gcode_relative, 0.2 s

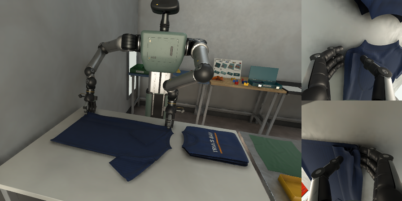R 215 -519 31, 34 -2 -94, -93 9 -35, 42, tips 0 -31 145, 23 29 147, 0 29 147, -23 29 147. L 279 92 28, 34 -3 -94, 93 -11 34, 42, tips 0 31 145, 23 -30 147, 0 -29 146, -23 -29 146. Base. Camera 1259 17 645, -91 -6 -41, -9 99 6

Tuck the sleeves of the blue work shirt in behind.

T1 G91 G1 X-0.1 Y-0.7 Z0.1
T2 G91 G1 X-0.4 Y0.3 Z0.3
